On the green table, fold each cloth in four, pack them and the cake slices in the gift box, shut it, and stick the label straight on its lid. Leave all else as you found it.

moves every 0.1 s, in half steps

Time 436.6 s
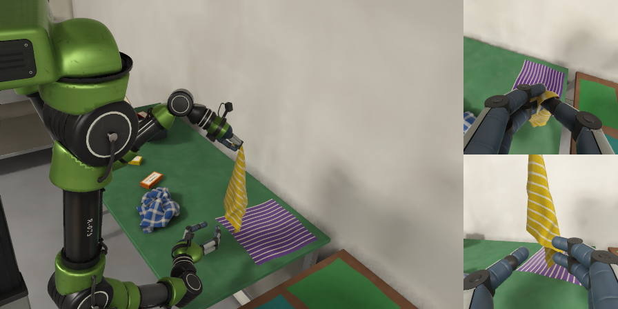C531 R503722501552491585585500448029t500476646i512522646m488523646e438676396 L518664534554573543572487431000t500504644i512497646m488499647e407674502

hold
hold
hold
L497498500499500499500
hold
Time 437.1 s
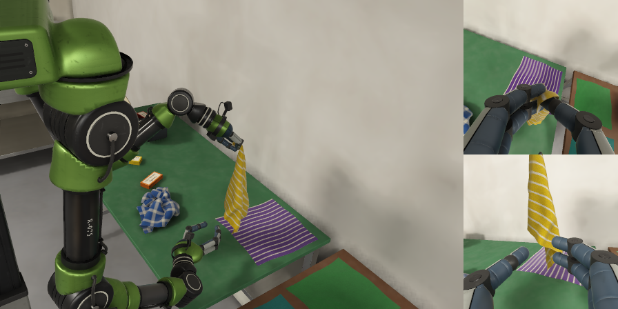C531 R503722501552491585585500448029t500476646i512522646m488523646e438676396 L518664534554574540573483434000t500504644i512497646m488499647e407674502

hold
hold
hold
L499500499
hold
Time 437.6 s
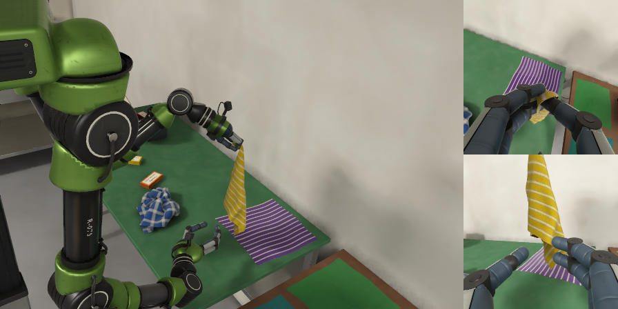C531 R503722501552491585585500448029t500476646i512522646m488523646e438676396 L518664535554574540573483434000t500504644i512497646m488499647e407674502

hold
hold
hold
hold
hold
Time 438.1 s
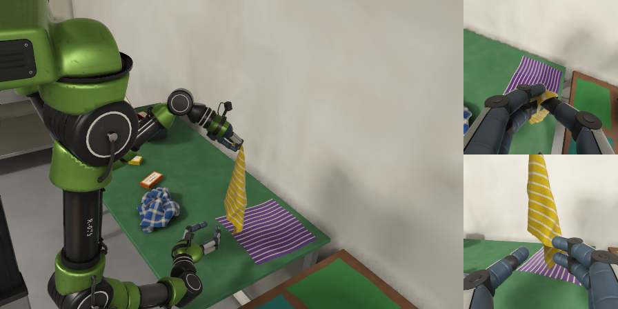C531 R503722501552491585585500448029t500476646i512522646m488523646e438676396 L518664534554574540573483434000t500504644i512497646m488499647e407674502

hold
hold
hold
hold
hold
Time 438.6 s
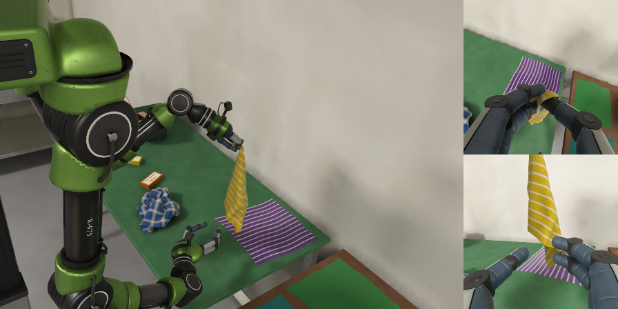C531 R503722501552491585585500448029t500476646i512522646m488523646e438676396 L518664534554574540573483434000t500504644i512497646m488499647e407674502

hold
hold
hold
hold
hold
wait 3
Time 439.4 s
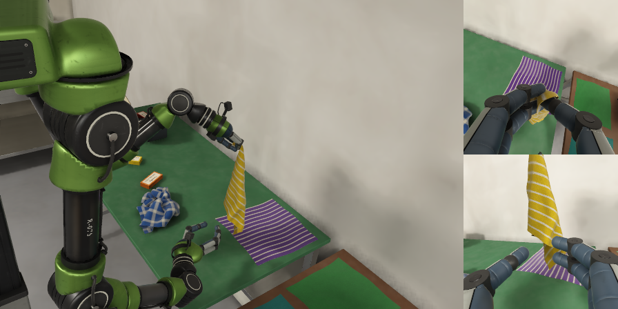C531 R503722501552491585585500448029t500476646i512522646m488523646e438676396 L518664534554574540573483434000t500504644i512497646m488499647e407674502

hold
hold
hold
hold
hold
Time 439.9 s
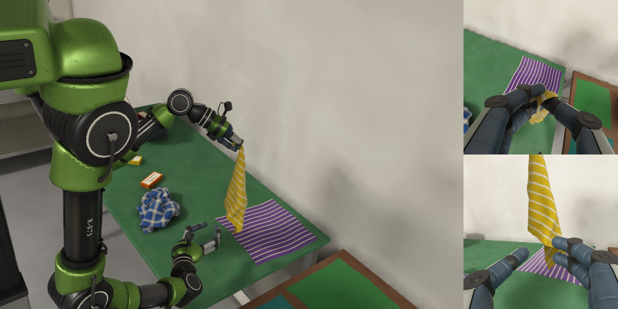C531 R503722501552491585585500448029t500476646i512522646m488523646e438676396 L518664534554574540573483434000t500504644i512497646m488499647e407674502

hold
hold
hold
hold
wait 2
L497498500507502502500
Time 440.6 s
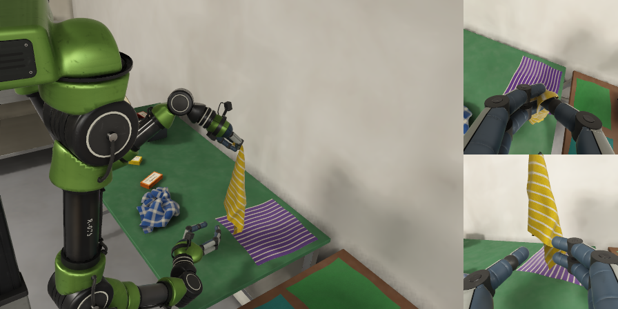C531 R503722501552491585585500448029t500476646i512522646m488523646e438676396 L518664535554574540573483434000t500504644i512497646m488499647e407674502

L496498498514506506500
L497498497525512510500
L497498497533516513500
L499500496538520514500
L497500497539520516500
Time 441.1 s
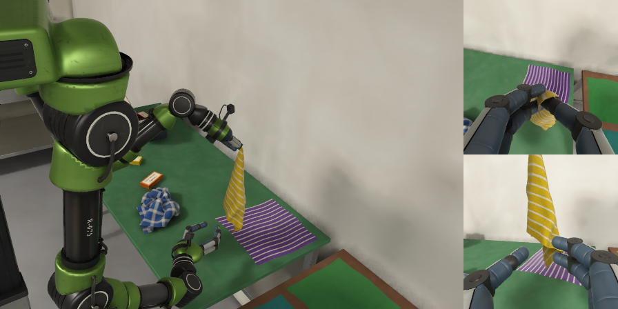C531 R503722501552491585585500448029t500476646i512522646m488523646e438676396 L518664534553569550566503425000t500504644i512498646m488499647e408674502

L497500497539520516500
L497500497539520516500
L499500499539520516500
L497500497539520516500
L497500497539520516500
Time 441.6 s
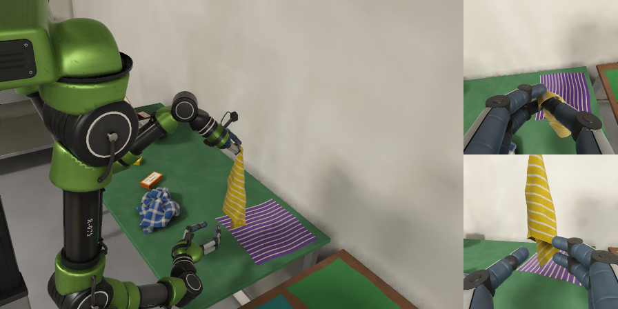C531 R503722501552491585585500448029t500476646i512522646m488523646e438676396 L518664534553560559554530421000t500504644i512499645m488499647e409674500

L497500497537522517500i500519489
L497500497534524520500
L497500500533526521500
L497500500533526521500
L497500500533526521500
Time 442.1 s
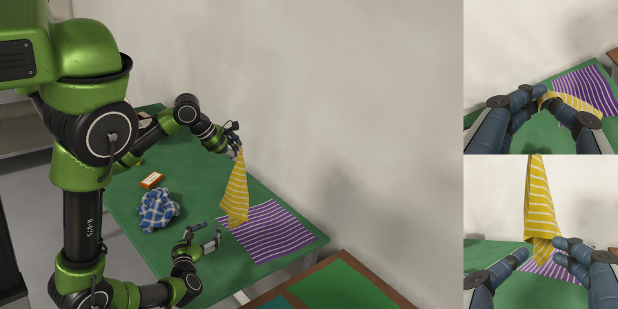C531 R503722501552491585585500448029t500476646i512522646m488523646e438676396 L518664534557551565532559426000t500504644i512500645m488499647e410674499

L496500498533526521500
L496498498533526521500
L496498498533526521500
L497500500533526521500
L497500500532526523500
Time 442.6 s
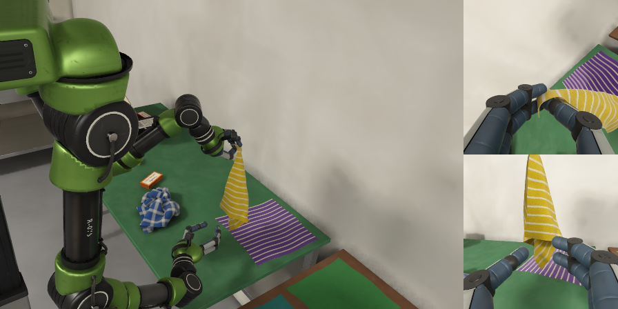C531 R503722501552491585585500448029t500476646i512522646m488523646e438676396 L518664534561545565510577437000t500504644i512499645m488499647e411673499

L497502500529528523500
L496504498527528524500
L494506500526530525500
L493508498526530525500
L494508500526530525500
